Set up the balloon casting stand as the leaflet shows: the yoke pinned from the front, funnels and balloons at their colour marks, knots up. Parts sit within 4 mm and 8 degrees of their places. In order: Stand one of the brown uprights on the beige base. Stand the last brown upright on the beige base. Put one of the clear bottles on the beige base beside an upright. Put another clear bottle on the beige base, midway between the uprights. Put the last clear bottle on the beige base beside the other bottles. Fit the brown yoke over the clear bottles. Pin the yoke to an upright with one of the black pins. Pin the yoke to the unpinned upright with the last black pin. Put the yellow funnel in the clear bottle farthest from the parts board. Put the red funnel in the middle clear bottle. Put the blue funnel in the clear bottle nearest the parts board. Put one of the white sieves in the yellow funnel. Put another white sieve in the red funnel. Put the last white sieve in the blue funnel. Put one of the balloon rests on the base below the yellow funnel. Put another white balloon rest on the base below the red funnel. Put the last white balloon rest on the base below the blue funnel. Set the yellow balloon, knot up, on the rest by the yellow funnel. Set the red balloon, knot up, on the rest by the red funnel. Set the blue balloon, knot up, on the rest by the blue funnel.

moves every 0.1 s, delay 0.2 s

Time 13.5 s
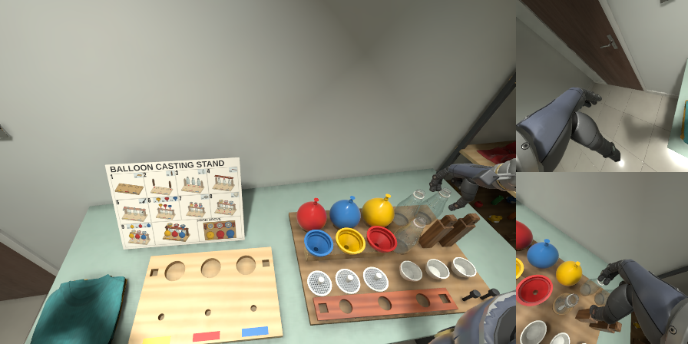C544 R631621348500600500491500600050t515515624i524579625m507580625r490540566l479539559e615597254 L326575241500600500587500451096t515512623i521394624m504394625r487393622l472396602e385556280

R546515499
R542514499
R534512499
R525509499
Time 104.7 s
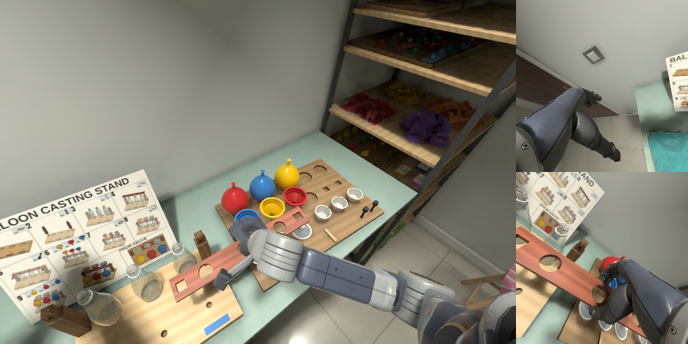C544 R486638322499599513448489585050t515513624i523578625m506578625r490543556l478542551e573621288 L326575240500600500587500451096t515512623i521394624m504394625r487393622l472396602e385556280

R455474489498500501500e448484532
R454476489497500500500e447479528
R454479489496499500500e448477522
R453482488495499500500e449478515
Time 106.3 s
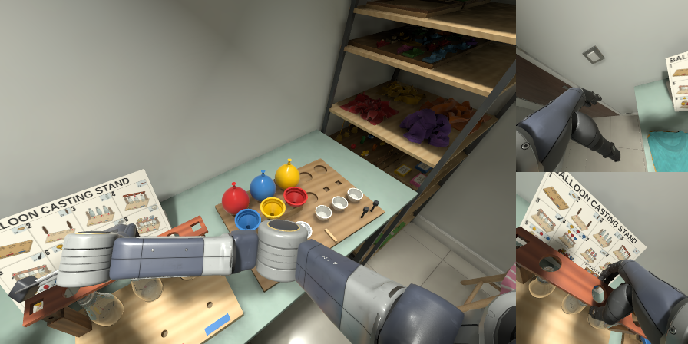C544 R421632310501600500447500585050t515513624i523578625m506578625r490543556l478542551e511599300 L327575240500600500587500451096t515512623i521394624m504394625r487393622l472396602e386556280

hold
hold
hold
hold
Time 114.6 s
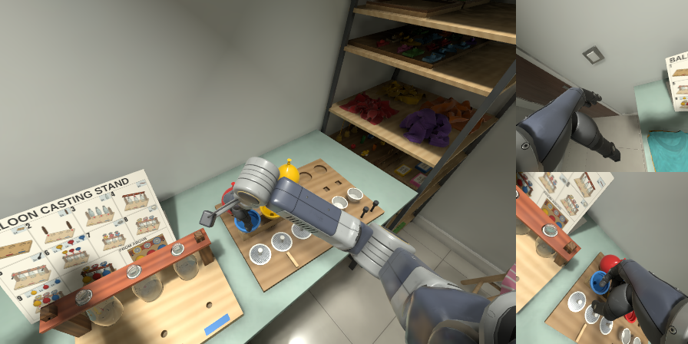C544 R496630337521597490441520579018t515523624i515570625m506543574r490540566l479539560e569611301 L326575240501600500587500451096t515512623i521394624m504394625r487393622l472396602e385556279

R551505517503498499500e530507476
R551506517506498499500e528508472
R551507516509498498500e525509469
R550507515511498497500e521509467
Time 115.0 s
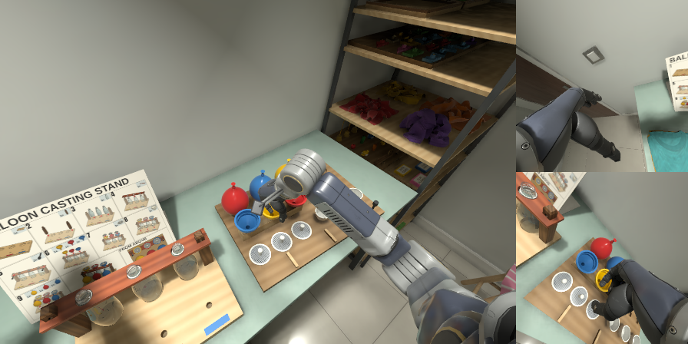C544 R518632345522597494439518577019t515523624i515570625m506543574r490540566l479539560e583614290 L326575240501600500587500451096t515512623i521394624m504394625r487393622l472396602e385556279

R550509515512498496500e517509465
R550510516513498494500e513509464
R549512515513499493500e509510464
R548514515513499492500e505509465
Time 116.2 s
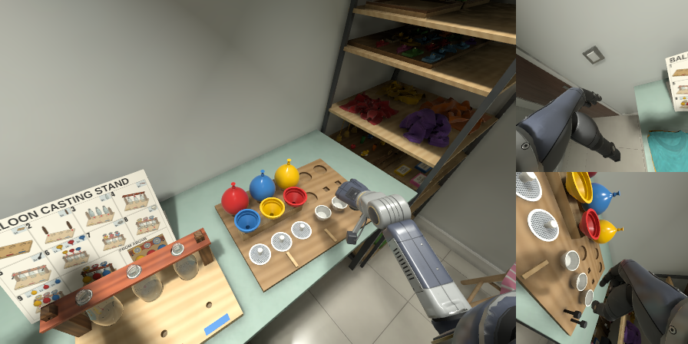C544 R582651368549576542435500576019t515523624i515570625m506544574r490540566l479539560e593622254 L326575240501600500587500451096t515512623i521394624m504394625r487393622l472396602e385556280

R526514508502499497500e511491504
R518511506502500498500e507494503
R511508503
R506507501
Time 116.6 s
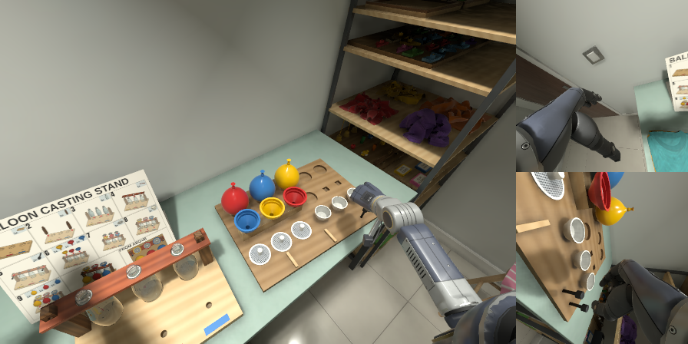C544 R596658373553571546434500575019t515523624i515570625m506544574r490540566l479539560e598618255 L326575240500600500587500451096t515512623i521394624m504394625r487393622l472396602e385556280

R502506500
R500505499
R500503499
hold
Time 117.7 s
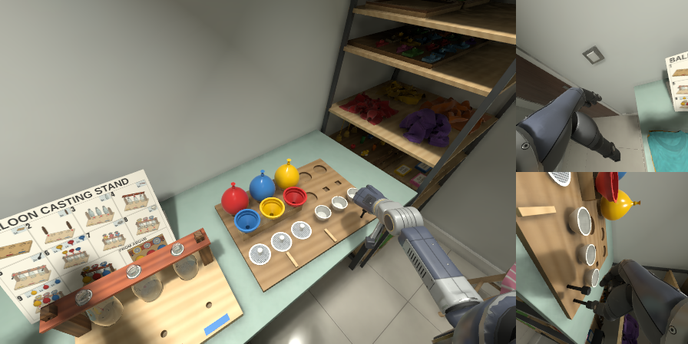C544 R598662374553571546434500575019t515523624i515570625m506544574r490540566l479539560e598618256 L326575240500600500587500451096t515512623i521394624m504394625r487393622l472396602e385556280

R500514499
R500508499
hold
hold
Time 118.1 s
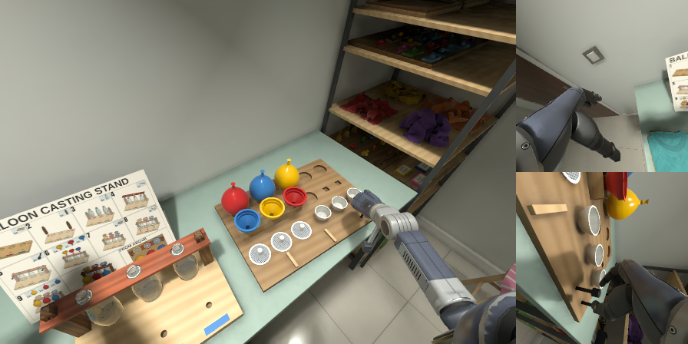C544 R598669374553571546434500576019t515523624i515570625m506544574r490540566l479539560e596619256 L326575240500600500587500451096t515512623i521394624m504394625r487393622l472396602e385556280

hold
Rt500505500i500495500
hold
Rt500505500i500495500
Rt500504500i500495500
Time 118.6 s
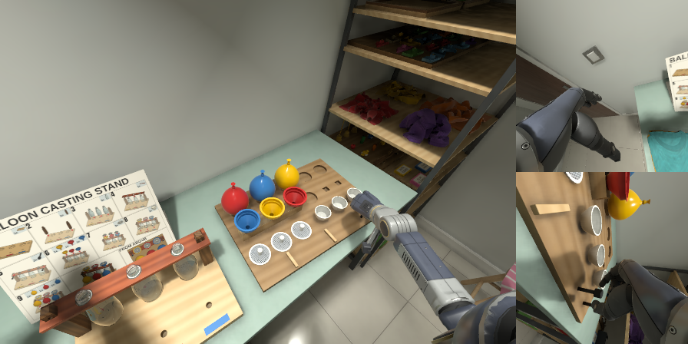C544 R598669374553571546434500575013t515527624i515566625m506543574r490540566l479539560e596620256 L326575240500600500587500451096t515512623i521394624m504394625r487393622l472396602e385556280

Rt500504500i500495500
Rt500504500i500495500
Rt500504500i501494500
Rt500501499i500497499
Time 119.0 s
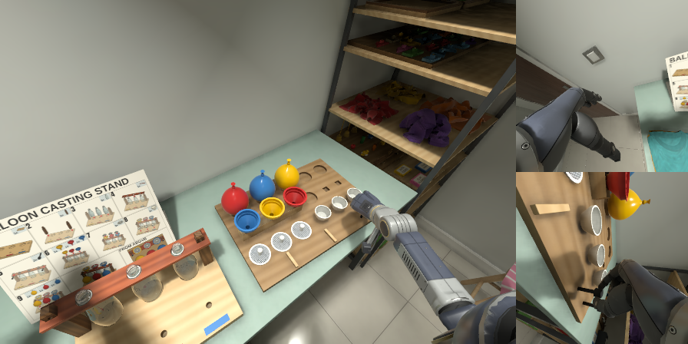C544 R598669374553571546434500575007t515531624i515561626m506543574r490540566l479539560e596620256 L326575240500600500587500451096t515512623i521394624m504394625r487393622l472396602e385556280

Rt501506498i501493497m500500499r500500499l500500499
Rt501511497i502490496m500500497r500500497l501500497
R501495499t501512497
R501487499m500500497r500500497l501501497
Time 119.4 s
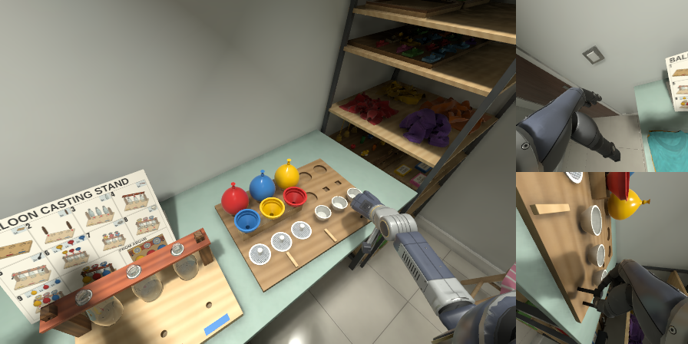C544 R598669374553571546434500575005t515531624i516559625m506544573r490540565l479539558e596620256 L326575240500600500587500451096t515512623i521394624m504394625r487393622l472396602e385556280

R496483498500499499500i501490497m500500497r500500497
R488483496500497498500t501508498i501494498m500500497l500500498
R478484494499494496500t501505499i500496499m500500497r500500497l500500498
R469484491498491495500m500500497r500501498l500500498
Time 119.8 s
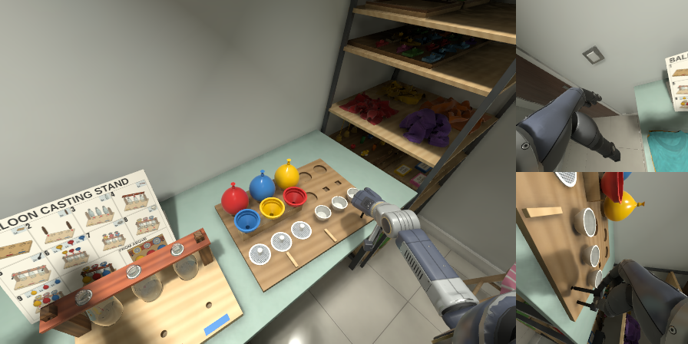C544 R595662374553570547433501574005t515532624i516559625m506544569r490540561l479540555e597619255 L326575240500600500587500451096t515512623i521394624m504394625r487393622l472396602e385556280

R462484489498489493500l500501499
R459483488499489491500t501505499
R458483488500488490500
R457484487500487490500r500501500
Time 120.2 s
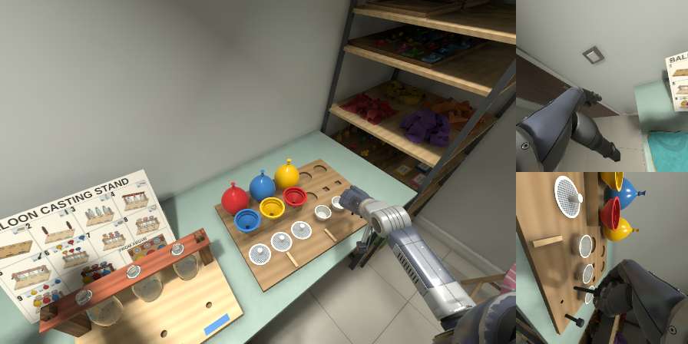C544 R580655370553565554423511563006t515531624i516560625m507544567r490541559l479541554e596620254 L326575240500600500587500451096t515512623i521394624m504394625r487393622l472396602e385556280

R458485486500487489500
R459486485501486488500
R460486485502486488500
R461487484503487488500
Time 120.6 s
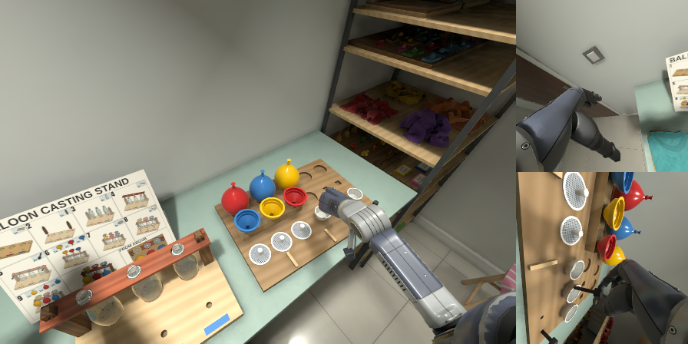C544 R561648365551556565415525546006t515531624i516560625m507544566r490542559l479541554e595621255 L326575240500600500587500451096t515512623i521394624m504394625r487393622l472396602e385556280

R463488483504487488500
R464489482504487488500
R466490481504487488500
R467491480505487488500
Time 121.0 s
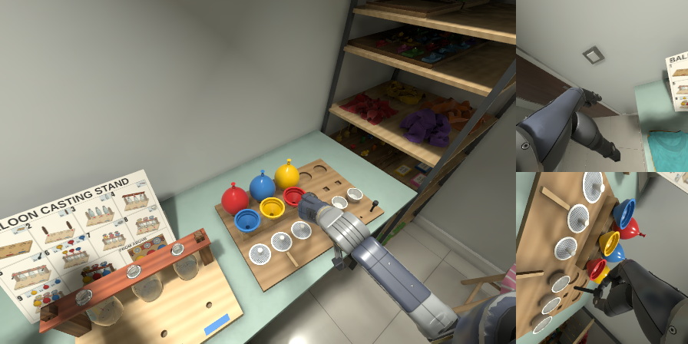C544 R544642358546543578413539530006t515531624i516560625m507544566r490542559l479541554e594621257 L326575240500600500587500451096t515512623i521394624m504394625r487393622l472396602e385556280

R468491479505487488500
R469491479505487489500
R470492480505488489500
R469493481505488489500e492503511
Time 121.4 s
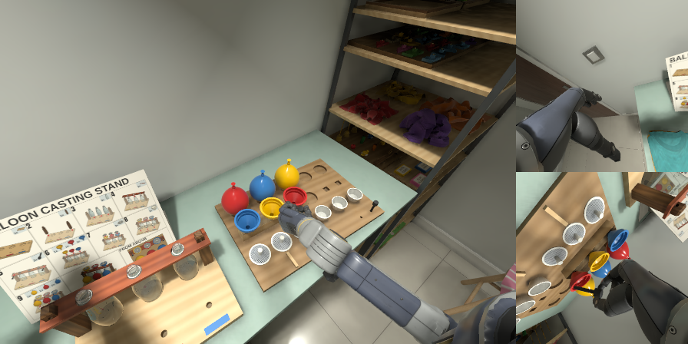C544 R528638350536529589417553517006t515531624i516560625m507544566r490542559l479541554e593621260 L326575240501600500587500451096t515512623i521394624m504394625r487393622l472396602e385556280

R468492482506487489500e490504512
R469492484506488490500e488505514
R469491486505488490500e485505515
R469490488505488490500e482506515
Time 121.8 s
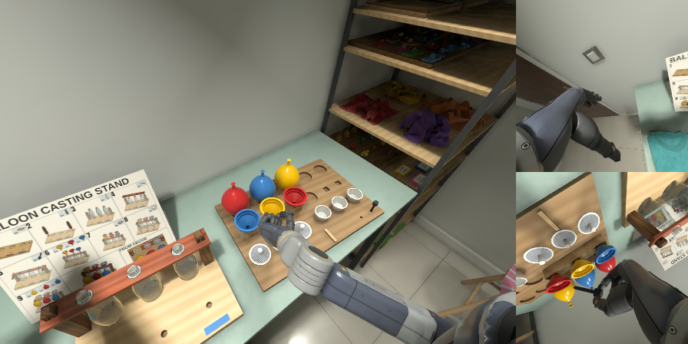C544 R514634343522516596425565507006t515531624i516560625m507544566r490542559l479541554e590623266 L326575241501600500587500451096t515512623i521394624m504394625r487393622l472396602e385556280

R468491489505488490500e481506514
R468491490505488491500e479506513
R469491491505488491500
R469491491505489491500t501506498
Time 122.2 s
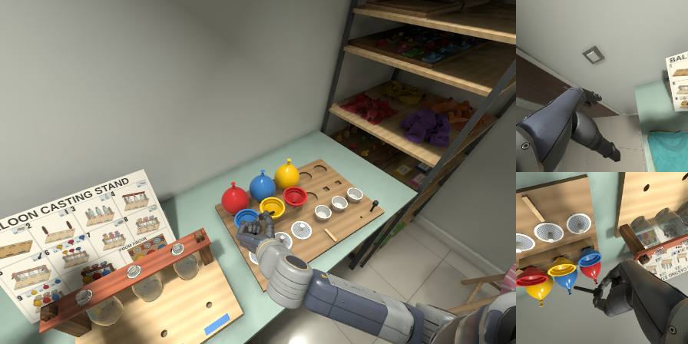C544 R498630338506507600435576499006t515531624i516560625m507544566r490542559l479541554e581625272 L326575240500600500587500451096t515512623i521394624m504394625r487393622l472396602e385556280

R469491490504488491500r500500499
R469491490504488491500m500500499
R469491490504488491500t500507498i501493498l500500499
R468491489504488491500m500501498r499501499
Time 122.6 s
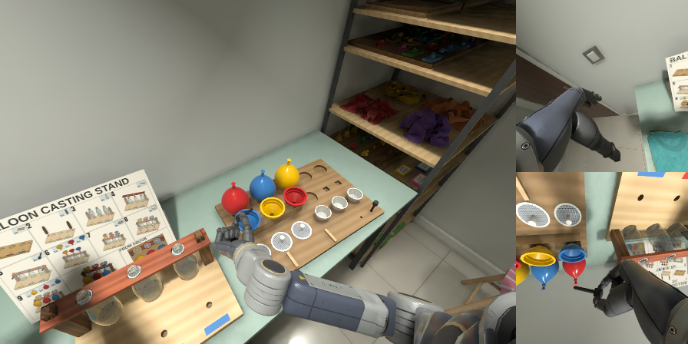C544 R483626335489500599447585494005t515532624i516560625m507544566r490542559l479541554e571626279 L326575241500600500587500451096t515512623i521394624m504394625r487393622l472396602e385556280

R468492488504488491500t500508498i501491497m500501498r499501498l500501498
R469492488503488491500
R469493487503488491500t501509497m500500498
R469494485503488491500t501509498i501492498r500501499
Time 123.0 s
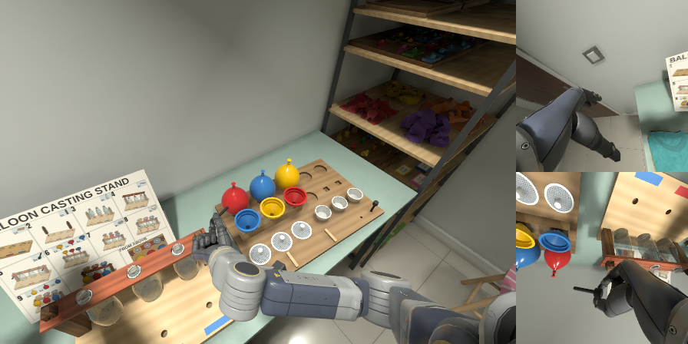C544 R468622330471498596461592490006t515532624i516559625m507545564r490543557l478542552e561623290 L326575240500600500587500451096t515512623i521394624m504394625r487393622l472396602e386556280

R469494484502488491500t501507498i501494498
R469495483502488492500t501506499i501495499
R470496482502487492500t501504499m500500502r500499501l501499501
R470497480502487491500r500499502
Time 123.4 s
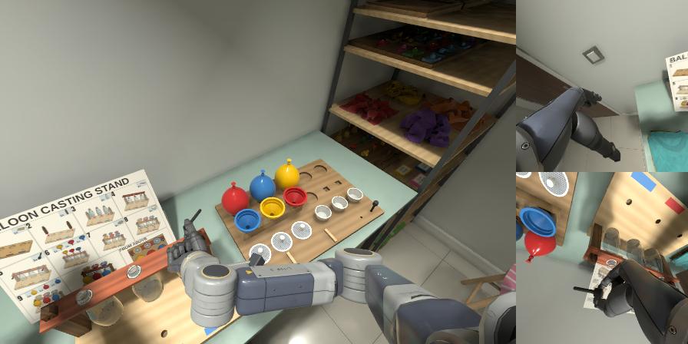C544 R453620323454500589476596488006t515532624i516560625m507545563r490543556l478542551e549617299 L326575240500600500587500451096t515512623i521394624m504394625r487393622l472396602e386556280

R471498479502487491500t501505499m500499503l501499502
R471500477502487491500t501506498
R472501475502487491500t501507498i501493498
R473503473502486491500m500501499l500500499
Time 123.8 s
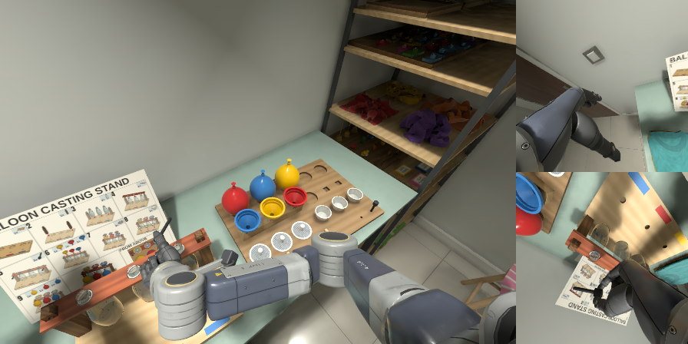C544 R439620314438505578492599488005t515532624i516560626m507544566r490542558l479541553e536611303 L326575240500600500587500451096t515512623i521394624m504394625r487393622l472396602e386556280

R474504471502486491500t501507498i501492497r500500499
R474505470502486492500t501508498m500501498r500501498l500501499
R474506469503486492500t501509498i501491497l500501499
R474508467503486492500t501508498i501493498
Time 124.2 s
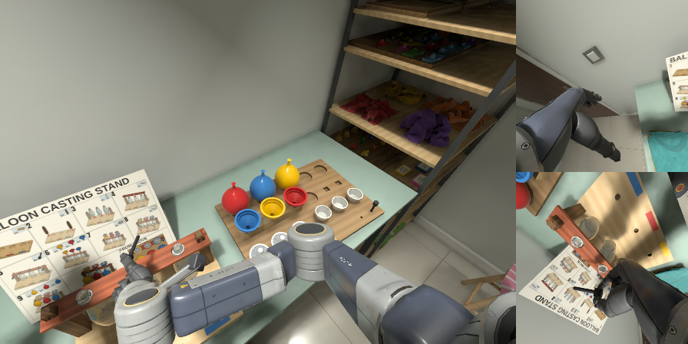C544 R426622301424512564508599491006t515532624i516560625m507545564r490542557l478541552e524605303 L326575240500600500587500451096t515512623i521394624m504394625r487393622l472396602e386556280

R475509465503486492500t501509498i501492498m500500499r500500499l500500499
R476511465504486493500t501508498i501493498
R477513464505486494500t501509498i501491498
R477515464505486494500t501505499i501495499
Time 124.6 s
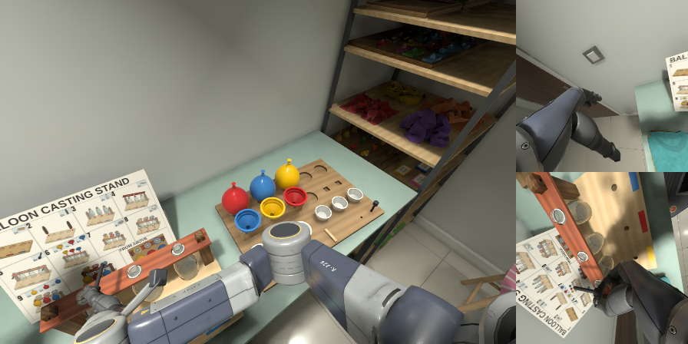C544 R414627286414519548521598499005t515532624i516560625m507545563r490543556l478542551e512601299 L326575240500600500587500451096t515512623i521394624m504394625r487393622l472396602e386556280

R479515466504487495500t500506498i501493498m500500501r500500501l501500501
R483517468504488496500t500507498i501492497
R486517473504490497500t501509498i502491497
R490516480504493498500t501510497i501491497m500500499r500500499
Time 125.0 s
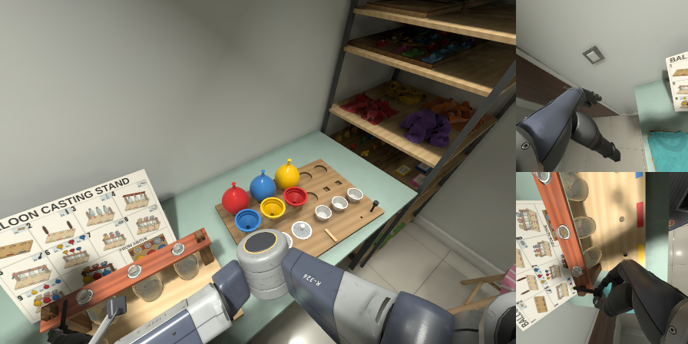C544 R404634271408523532528595511006t515532624i516560625m507545564r490543557l478542552e503599293 L327575241500600500587500451096t515512623i521394624m504394625r487393622l472396602e386556280

R494514486503495499500t502512497i502490497l500500499
R498512492502496499500t501510497i501491497
R500510496t501506499i501495499
R501508498500499500500t501504499i500496499m500499502r500500501l501500501
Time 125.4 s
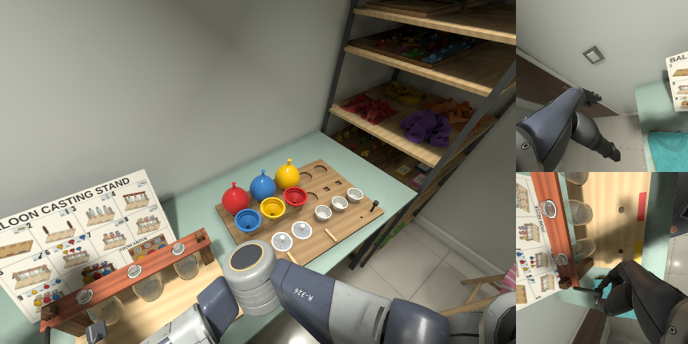C544 R400641264406524526529594518005t515532624i516560625m507545563r490543556l478542551e499599288 L327575241500600500587500451096t515512623i521394624m504394625r487393622l472396602e386556280

R501506499r500500502l501499502
R501504499m499499503r500499502
R501502499r500499502l500499502
hold
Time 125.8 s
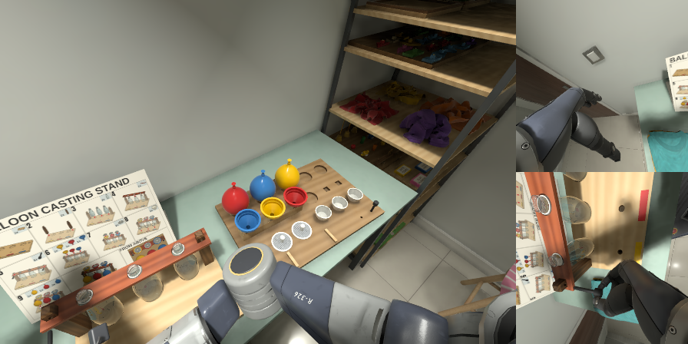C544 R400644264406524525529594518005t515532624i515560626m507544565r490542558l479541553e499600287 L327575241501600500587500451096t515512623i521394624m504394625r487393622l472396602e386556280

hold
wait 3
R498499504
R495499508499500500500
R494500510
